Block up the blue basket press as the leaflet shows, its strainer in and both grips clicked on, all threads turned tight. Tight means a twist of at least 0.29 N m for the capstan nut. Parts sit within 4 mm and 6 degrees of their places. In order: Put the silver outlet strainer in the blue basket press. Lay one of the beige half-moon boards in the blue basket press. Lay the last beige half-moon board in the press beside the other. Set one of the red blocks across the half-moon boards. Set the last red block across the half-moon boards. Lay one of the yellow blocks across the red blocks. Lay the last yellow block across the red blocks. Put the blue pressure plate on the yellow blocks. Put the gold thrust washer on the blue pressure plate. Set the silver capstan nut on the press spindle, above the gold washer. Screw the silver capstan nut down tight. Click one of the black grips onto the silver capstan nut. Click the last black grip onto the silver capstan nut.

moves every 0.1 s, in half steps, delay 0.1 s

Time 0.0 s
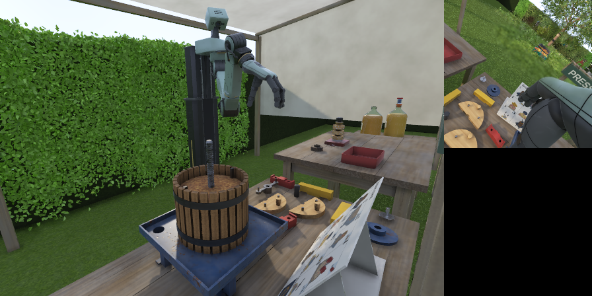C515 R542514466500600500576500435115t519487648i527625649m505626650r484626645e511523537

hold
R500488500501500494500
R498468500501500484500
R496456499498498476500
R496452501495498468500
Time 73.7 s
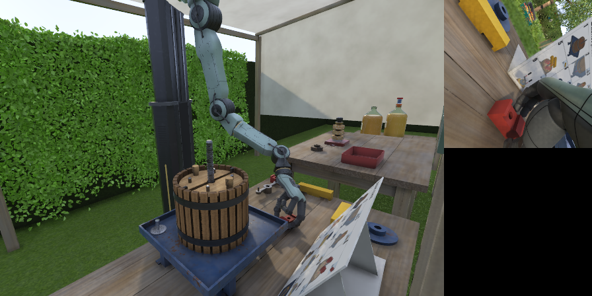C515 R556622431458587473553500415054t520520648i530592650m508592650r487549579e501523509

Ri500496500m500495500
Rt500503500i500496500m500495500
Rt500503500i500496500m500495500
Ri500496500m500495500
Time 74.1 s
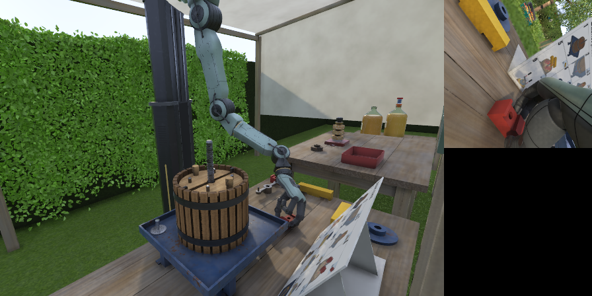C515 R556622431458587473553500415043t520524648i530587650m508586650r487549579e501523509

Rt500503500i500496500m500495500
Rt500503500i500496500m500495500
Rt500503500i500496500m500501500
Rt500503500i500496500m500502500
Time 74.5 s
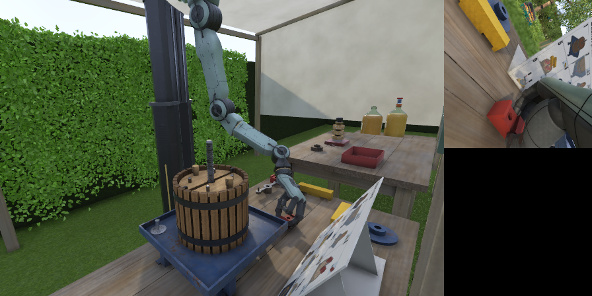C515 R556622431458587473553500415033t520528648i530581650m508580650r487549579e501523509

Rt500499500i500496500
Rt500502500i500499500m500497500
Rt500511498i500497499m500493498r500500498
Rt501519496i499494498m499491497r500500496
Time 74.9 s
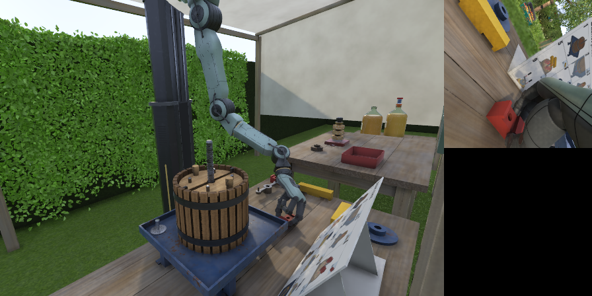C515 R556622431458587473553500415033t520528649i530579650m508581650r487549579e501523509

Rt502520495i499492498m499492497
Rt502520495i499490498m499490497r500500496
Rr500500497
Rt501519495i499490497r500500497
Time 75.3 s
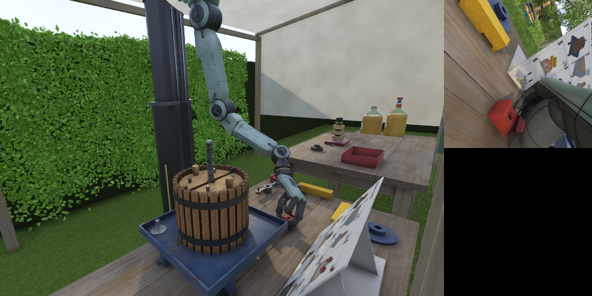C515 R556622431458587473553500415029t520531648i531579650m508579650r487549574e501523509

Rr500501497
hold
R502496502r500501497
R503470504
R505440505r500501497
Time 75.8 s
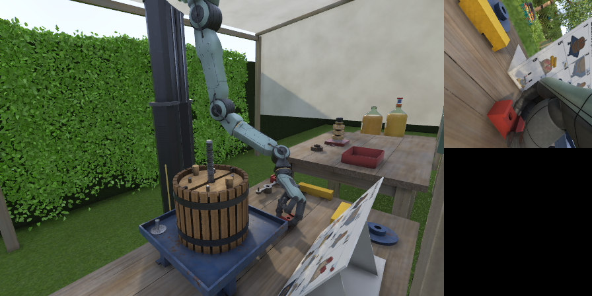C515 R557622431458587473553500415029t520531648i531578650m508579650r487550571e501523510

R509416507
R511400506498502500500
R509394503498504498500
R508392497498504498500
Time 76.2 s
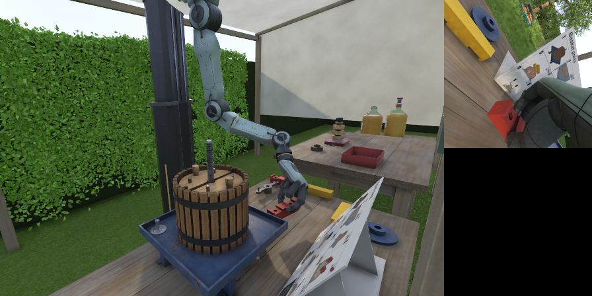C515 R558607432458587473553499415029t520531648i531578650m508579650r487551568e494524514

R502394486498506500500
R494394477498508500500
R488398465498514498500
R483402456498522498500
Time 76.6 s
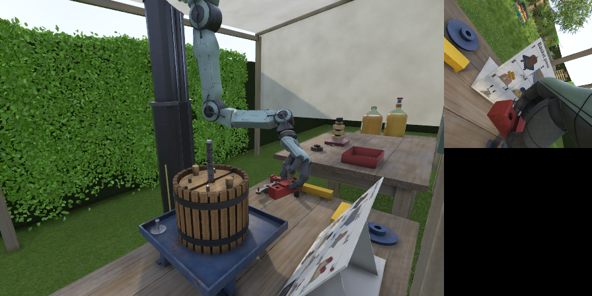C515 R559581430458587473549497413029t520531648i531578650m508579650r487551568e491525516

R475408447498530500500
R468414441498534500500
R462420433498536500500
R456428430498536500500
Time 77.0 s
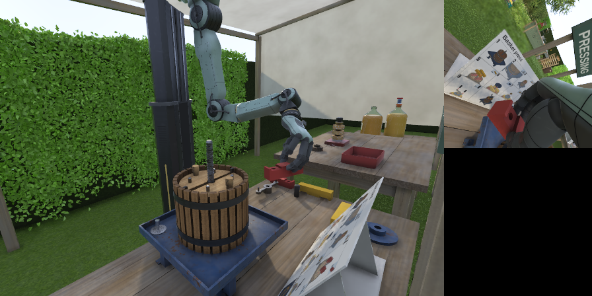C515 R553561420456588481530495405029t520531648i531578650m508579650r487551568e498524510

R452436429498538500500
R447444428498538500500
R441450427500538500500
R435456426500538502500
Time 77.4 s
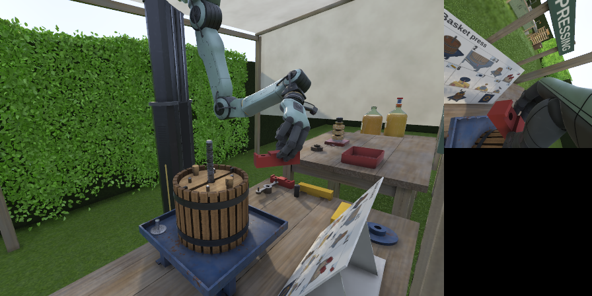C515 R542546405453588494503495400029t520531648i531578650m508579650r487551568e507520497

R431462426500538502500
R425468429502536502500
R418474433502536502500
R411480438502536502500
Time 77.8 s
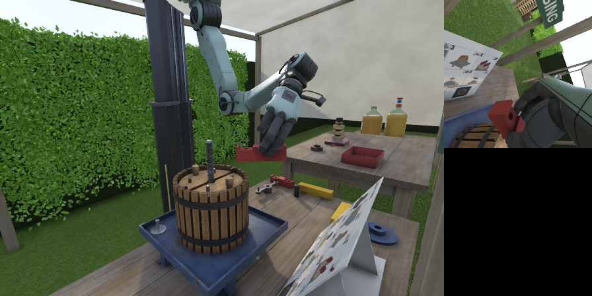C515 R527538390453588509474497403029t520531648i531578650m508579650r487551568e512514482

R404490447502534502500
R398500460502532502500
R397512481502530502500
R399522503500530502500
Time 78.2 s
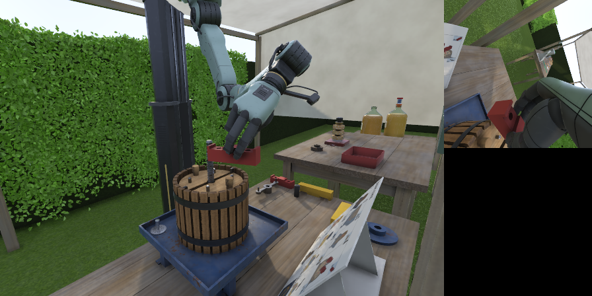C515 R506536378457587524449499414029t520531648i531578650m508579650r487551568e509508468

R407530528500528502500
R422536545500524500500
R447534547500518500500
R470528539500512502500
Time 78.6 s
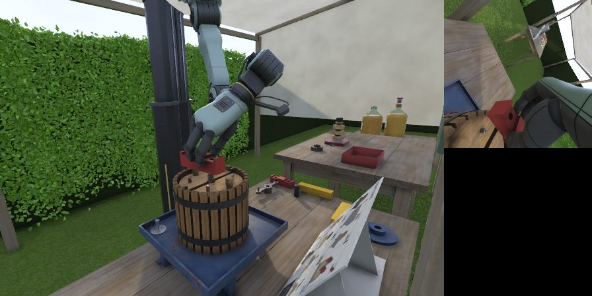C515 R488541382463587533434500425029t520531648i531578650m508579650r487551568e501510469

R488516522500506502500
hold
hold
hold
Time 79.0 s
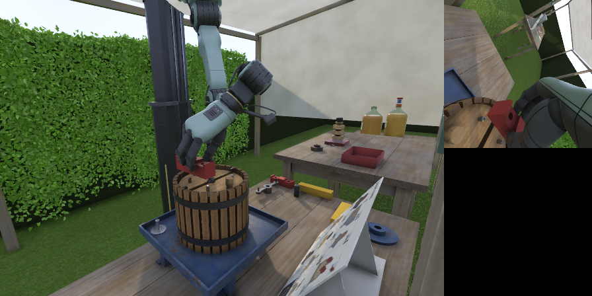C515 R482546389465587535428499431029t520531648i531578650m508579650r487551568e498513473

R500498500
R504506501502500502500
R511520504505500503500
R511530506
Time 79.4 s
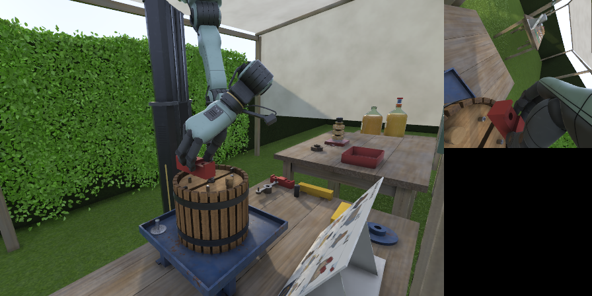C515 R482546389465587536428499431029t520531648i531578650m508579650r487551568e499513473

R507532503
R502530502
R500524500
R500520500
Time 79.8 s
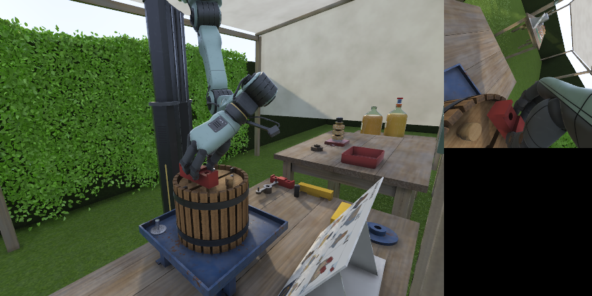C515 R484554390464585537428500431029t520531648i531578650m508579650r487551568e499513474

R500518500
R500514502
R500506500
hold
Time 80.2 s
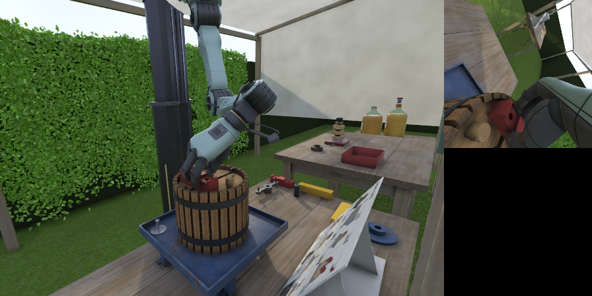C515 R484558390464585537428500431029t520531648i531578650m508579650r487551568e499513474

hold
Rt501515496i499493498m500493497r500501500
Rt500505499i500498499m500498499
Rt500499500i500501500m500501500r500499500
Rr500499500
Rt500499500i500501500m500501500
hold
Rt500497500i500503500m500503500
Rt500495500i500505500m500506500r500499503
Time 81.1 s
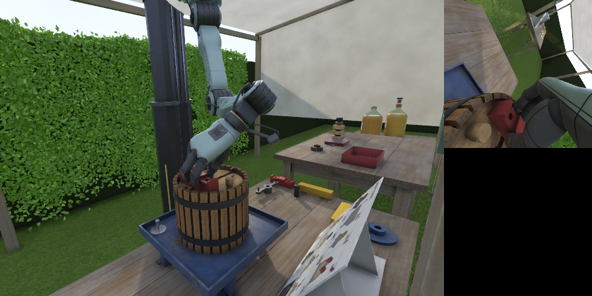C515 R484558390464585537428500431033t520528648i531580650m508581650r487550568e499513474

Ri500505500r500499506
Rt500499500r500498509
R500496500r500499507
R500476502r500500505
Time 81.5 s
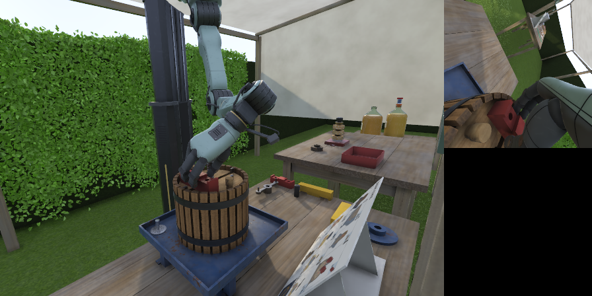C515 R484558390464585537428500431043t520524648i531586650m508586650r487549574e499513474

R500454502i500501500r500500503
R500440500
R500436500
R500446500
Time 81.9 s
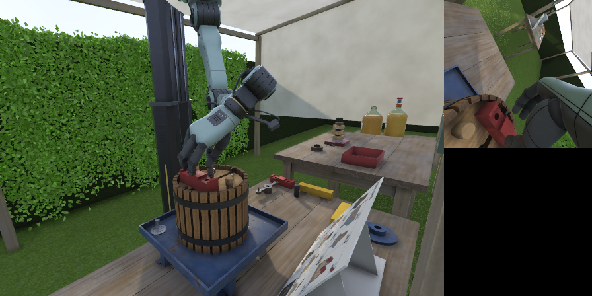C515 R484547390464586537428500430043t520525648i531587650m508587650r487548579e499513474

R500462500
R500482500
R500494500
hold
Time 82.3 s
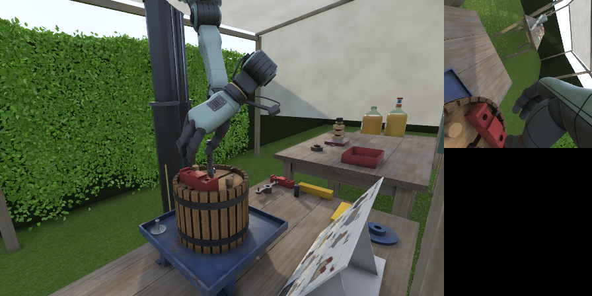C515 R484541390464586537428500431043t520525648i531587650m508587650r487548579e500512472

hold
R527506491500492498500t500498500i500502500m500503500
R558510480497482496500t500495500i500506500m500506500
R577518477497474494500t500495500
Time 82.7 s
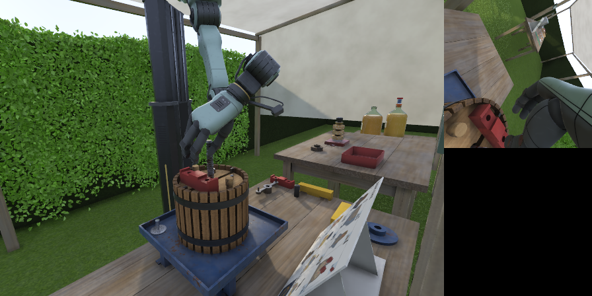C515 R488541388463586535431500427045t520524648i531588650m508588650r487548579e501512472

R587524477499468492500t500496500
R589526485500466490500
R582526492500466488500
R578526503502466488500
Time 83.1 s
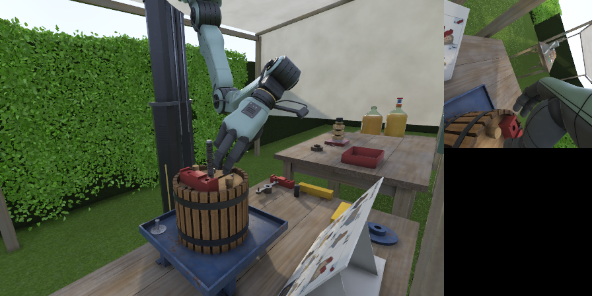C515 R506547384461588526450504413054t520520648i531593650m508592650r487548579e506511473

R575524512504466487500
R569524523504466487500
R564522530506466487500
R559520537508466487500
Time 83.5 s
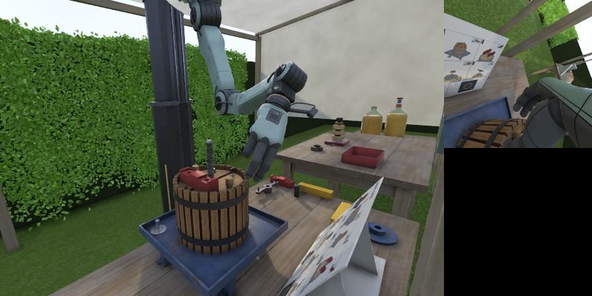C515 R521551386462591519472509404054t520520648i531593650m508593650r487548579e507514479

R552516542508466487500
R547516549508468487500
R541516550510468486500
R537516551510468488500
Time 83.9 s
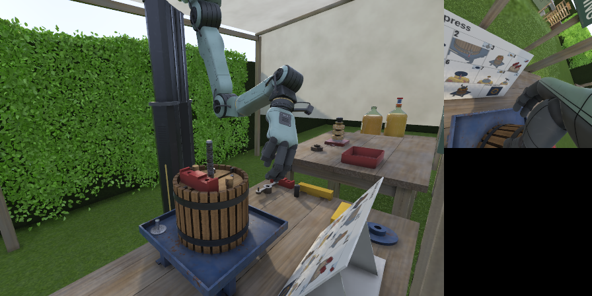C515 R534556396467593515502517401054t520520648i531593650m508593650r487548579e505517487

R535514553510468486500
R531514554512470486500
R529514554512470486500
R527514554512468486500
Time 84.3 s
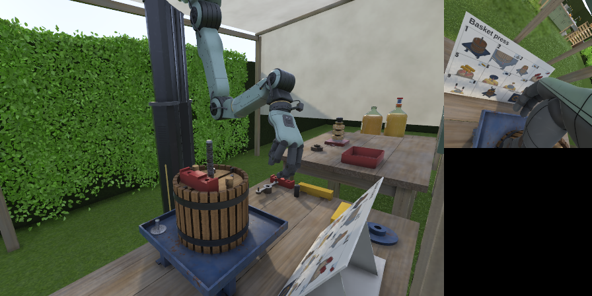C515 R542559408472595515527523407054t520520648i531593650m508593650r487548579e501520494

R527514554514468486500
R525512555514470486500
R525512555514470486500
R525514555514470486500
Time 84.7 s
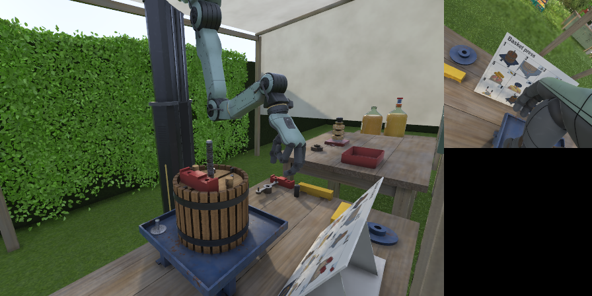C515 R548562420478596518552527419054t520520648i531593650m508593650r487548579e497522501

R523514555514470486500
R523514555514470486500
R523516555512470486500
R523516555512468488500
